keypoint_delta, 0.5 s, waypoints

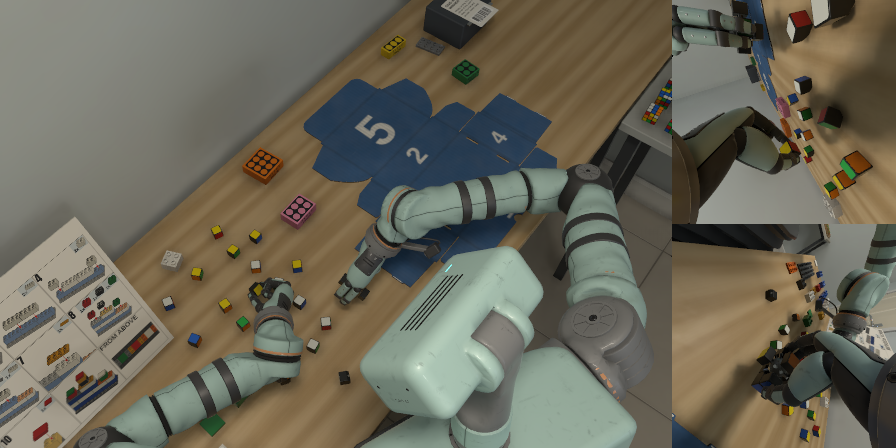R 22 1123 589, -22 94 26, -61 7 -79, 42, tips 14 14 105, 20 77 105, 5 60 104. L -151 1122 571, -66 54 52, -62 -1 -78, 5, tips 13 -28 104, 13 -54 105, 6 -38 53. Base. Camera 1185, -1 84 54, 100 1 0

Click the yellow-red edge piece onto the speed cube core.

R474526515543518452528508450t499496500i501503501m500503500 L500500500503500504497500496t501490497i501510497m500500500 B500500500
